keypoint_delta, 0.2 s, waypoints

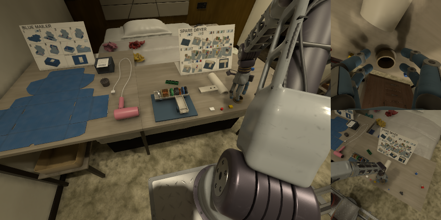R 440 522 541, 17 97 -18, 73 0 68, 60, tips 19 -38 146, 18 38 146, -18 38 147, -18 -38 147. Base. Camera 559, 0 78 63, 100 0 0

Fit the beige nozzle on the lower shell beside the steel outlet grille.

R500511500503500503497500497t500501500i500500500m500500500r500500500 B500500500
